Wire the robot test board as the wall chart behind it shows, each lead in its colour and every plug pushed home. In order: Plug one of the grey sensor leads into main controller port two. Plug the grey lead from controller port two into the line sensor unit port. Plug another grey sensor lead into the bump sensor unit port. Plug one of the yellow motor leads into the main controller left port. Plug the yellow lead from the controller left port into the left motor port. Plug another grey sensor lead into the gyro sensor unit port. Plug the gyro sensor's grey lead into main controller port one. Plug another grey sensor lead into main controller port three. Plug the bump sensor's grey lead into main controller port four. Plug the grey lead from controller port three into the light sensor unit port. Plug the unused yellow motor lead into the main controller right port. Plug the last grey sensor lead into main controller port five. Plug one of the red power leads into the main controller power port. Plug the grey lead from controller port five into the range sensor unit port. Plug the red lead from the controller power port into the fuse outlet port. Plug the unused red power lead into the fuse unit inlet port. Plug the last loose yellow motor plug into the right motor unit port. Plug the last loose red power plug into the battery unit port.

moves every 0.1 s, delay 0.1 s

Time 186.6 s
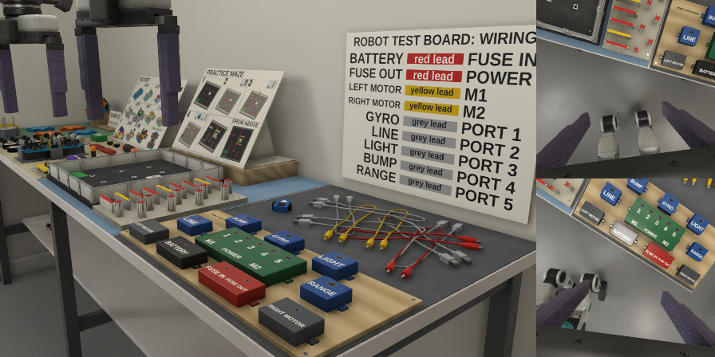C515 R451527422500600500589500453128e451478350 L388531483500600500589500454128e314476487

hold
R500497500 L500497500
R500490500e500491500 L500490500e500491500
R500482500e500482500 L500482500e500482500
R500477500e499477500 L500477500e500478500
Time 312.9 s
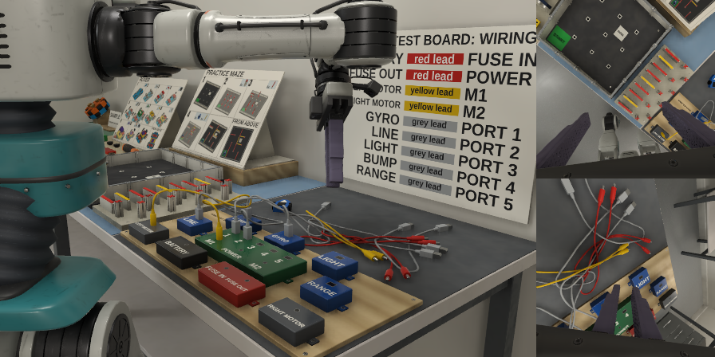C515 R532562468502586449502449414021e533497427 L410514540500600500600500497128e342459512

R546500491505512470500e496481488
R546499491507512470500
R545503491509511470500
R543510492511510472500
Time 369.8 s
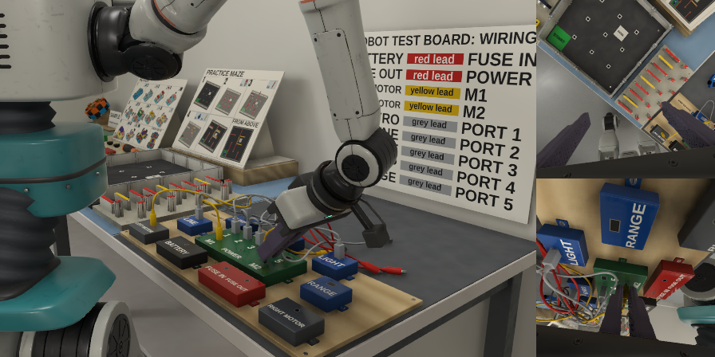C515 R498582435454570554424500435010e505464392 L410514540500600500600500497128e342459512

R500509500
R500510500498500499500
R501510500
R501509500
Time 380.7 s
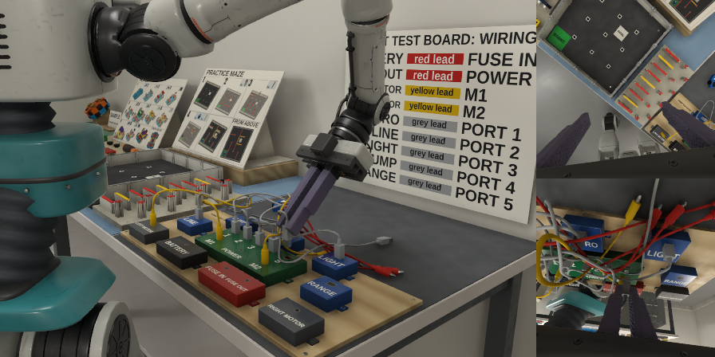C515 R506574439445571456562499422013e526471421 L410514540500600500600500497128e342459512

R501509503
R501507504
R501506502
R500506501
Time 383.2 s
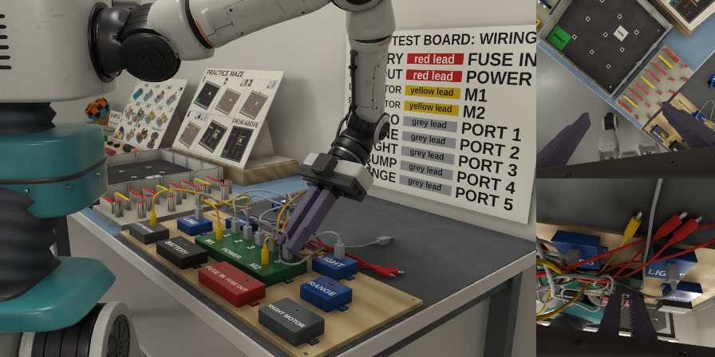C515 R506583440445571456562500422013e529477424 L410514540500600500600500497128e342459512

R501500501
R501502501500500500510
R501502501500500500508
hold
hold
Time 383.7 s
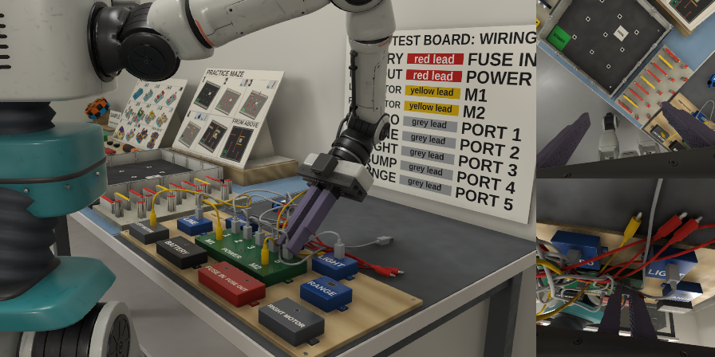C515 R506583440445570456562500422013e529477425 L410514540500600500600500497128e342459512

hold
hold
R500500501
R503497503
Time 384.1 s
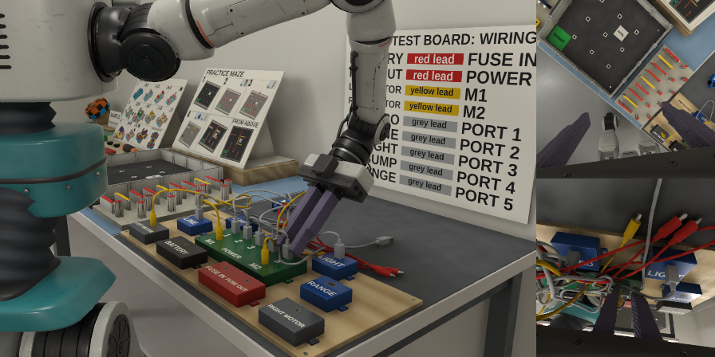C515 R507583440445571456563500422020e529477425 L410514540500600500600500497128e342459512

R506492506
R512483510
R516476513500501499500
R517473512500502496500
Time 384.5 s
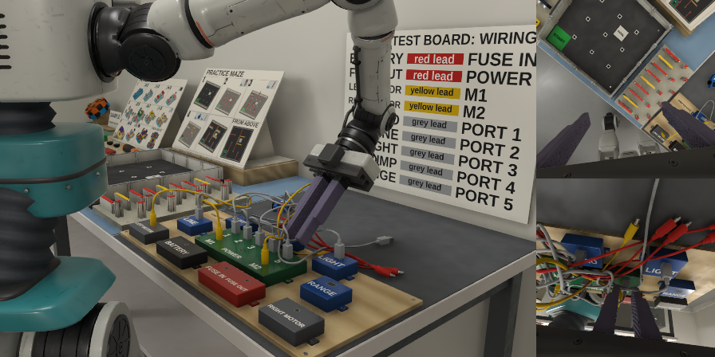C515 R511577444445571456562500422020e528476424 L410514540500600500600500497128e342459512

R515474508500503493500
R513483505500504488500
R511494502501506483500
R511500501502509480500
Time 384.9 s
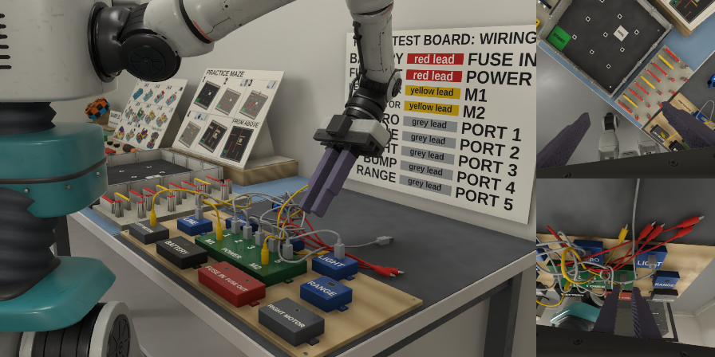C515 R517568447454579459558492419021e525470421 L410514540500600500600500497128e342459512

R513502500503510478500
R514502501504510477500
R514502502505511478500
R515502501506512478500
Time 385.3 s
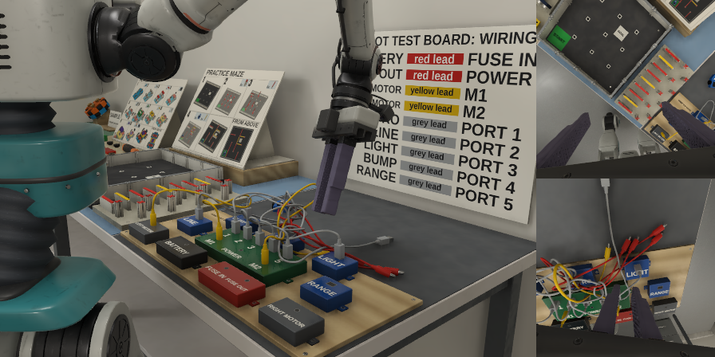C515 R523569447478593469539479410021e518460415 L410514540500600500600500497128e342459512

R515501501507512478500e480482487
R514500501508512479500
R514500501510512480500
R514500502511512481500
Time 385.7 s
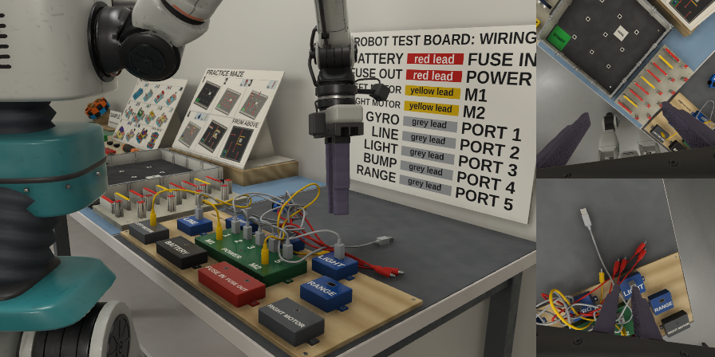C515 R529570448505598482515481403021e509452410 L410514540500600500600500497128e342459512

R513500502511512482500
R511503501510510485500
R509508501508508489500
R506514502505505493500
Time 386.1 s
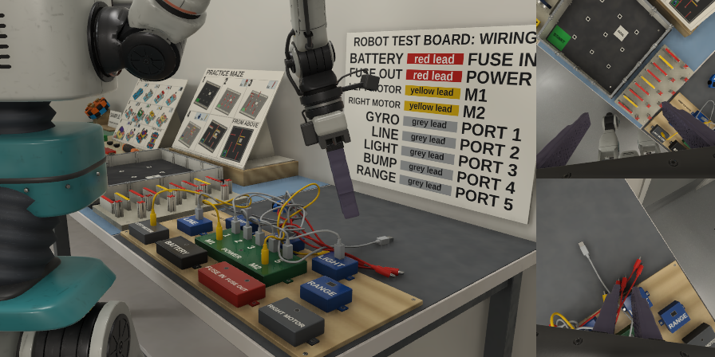C515 R534570449528596495496496400021e502447407 L410515540500600500600500497128e342459512

R503517501503502496500
R502514500
R501508500
R501504500
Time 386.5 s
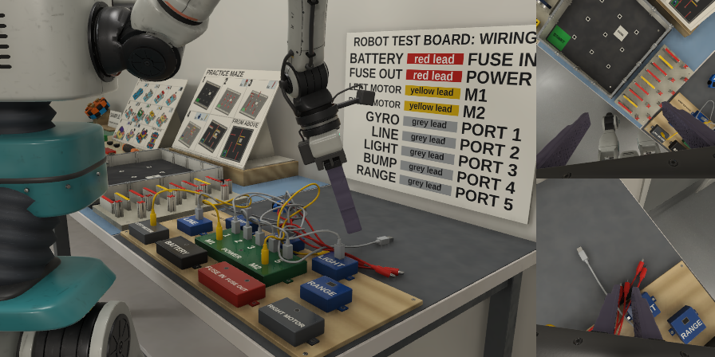C515 R536577449533595498493500400021e507453406 L410514540500600500600500497128e342459512

hold
hold
hold
R500500500499501500496
R501501499
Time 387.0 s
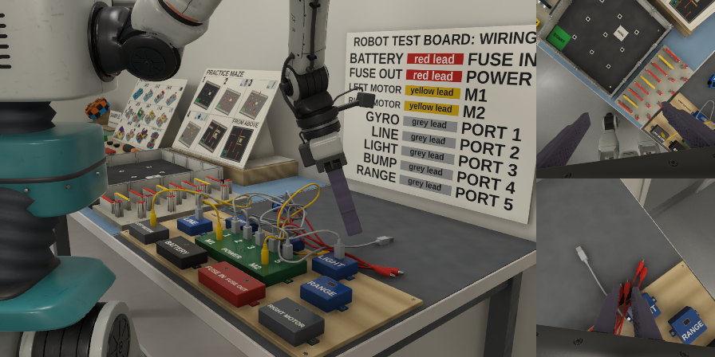C515 R536577449533594497492500400021e508454406 L410514540500600500600500497128e342459512

R502505498498502500500
R502510498497502500500
R503514498496502500500
R503517498497502500500
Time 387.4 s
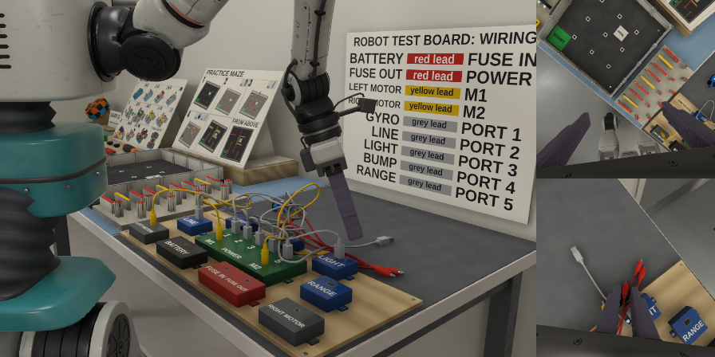C515 R537581448532594493490496401017e511456408 L410514540500600500600500497128e342459512

R501518499498501500500
R500517500
R500513500
R500509500
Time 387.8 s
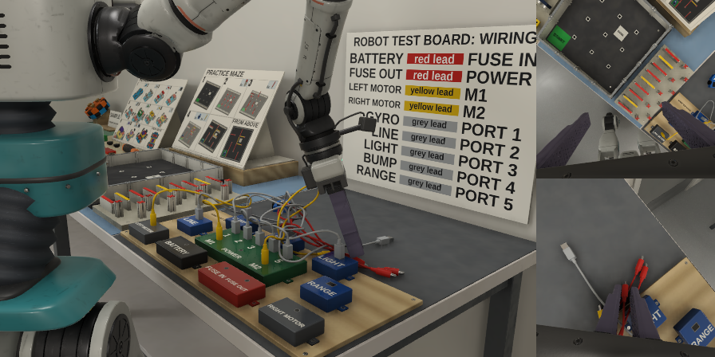C515 R537588448532594490488493401016e518462412 L410514540500600500600500497128e342459512

R500505500
hold
hold
R501501500500500500483
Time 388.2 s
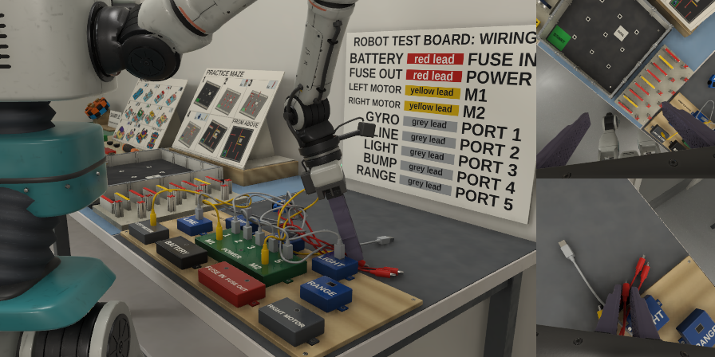C515 R537590448532594490488494401016e519464413 L410514540500600500600500497128e342459512

hold
hold
hold
hold
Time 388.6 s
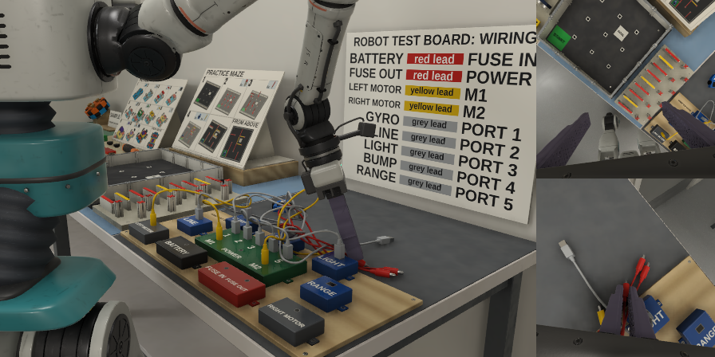C515 R537590448532594490488494401010e519464413 L410515540500600500600500497128e342459512

hold
hold
R505498499
R511495498501501501500
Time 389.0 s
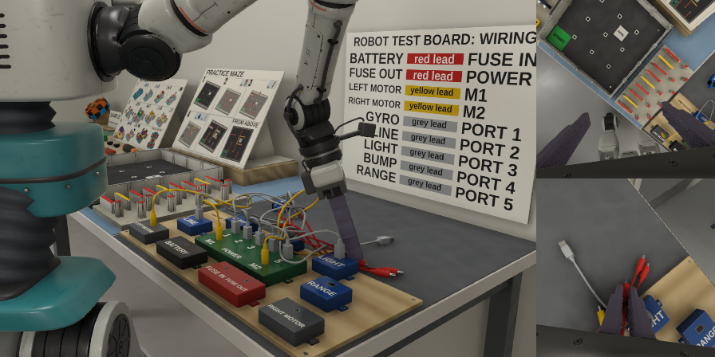C515 R537590448532594490488494401010e519464413 L410515540500600500600500497128e342459512

R519489497502502504500
R525482496503504506500e485481495
R529477497504506508500e484490483
R528474499506507510500e486499477
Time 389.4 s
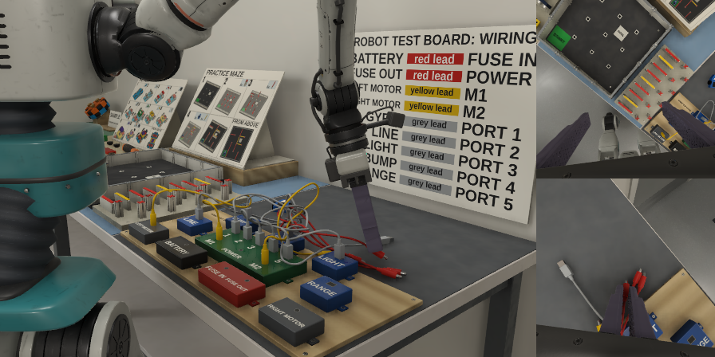C515 R546584446525596492484496401010e515458412 L410515540500600500600500497128e342459512

R520472498508509513500e488501478
R510472496509510515500e489506477
R496475492509510516500e487509475
R484479489509509516500
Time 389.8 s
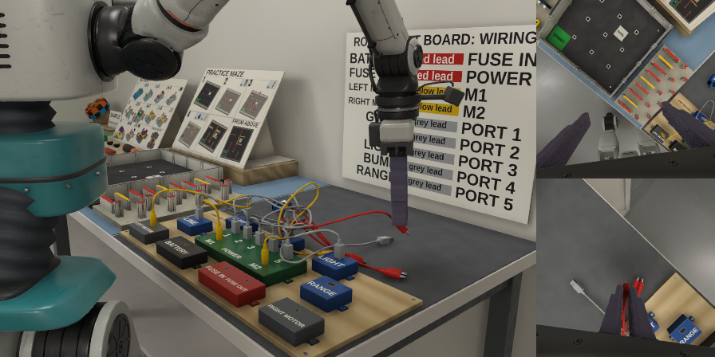C515 R554571445505600502470503405010e509459401 L410515540500600500600500497128e342459512

R481485489507507512500
R483491491505506508500
R484494493504505507500e491499492
R482495493504503508500e495477515
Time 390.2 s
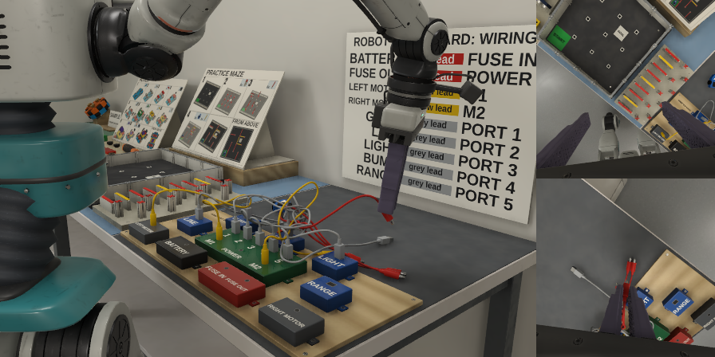C515 R546565440489599513459507409010e503462392 L410514540500600500600500497128e342459512

R482495492504504509500e499455543
R483495491504506508500e502457552
R482496491504506508500e502474538
R477497491506507509500e501489519
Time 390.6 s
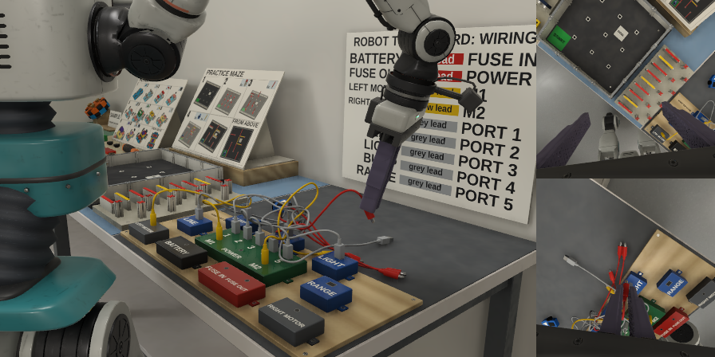C515 R538563436478596519452506413010e502447406 L410515540500600500600500497128e342459512

R471498491507508512500e500497506
R467499492507508513500e500501499
R464500494507508513500e500502497
R462500496507508512500e500502497
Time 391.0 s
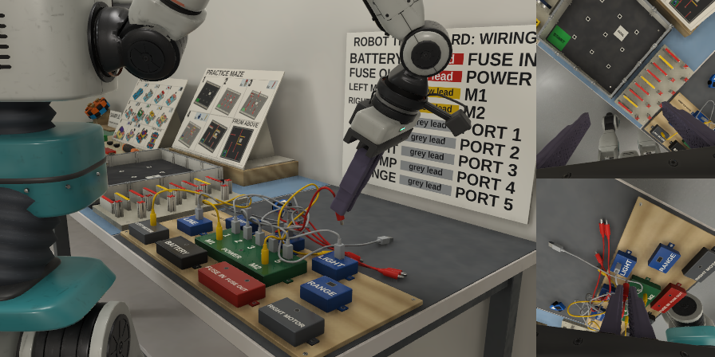C515 R525563433465588532440506420010e502444410 L410515540500600500600500497128e342459512

R461500499507507512500e500502497
R459501504506506511500e500501498
R458503509504505509500e500500500
R460506515503504507500e501500499
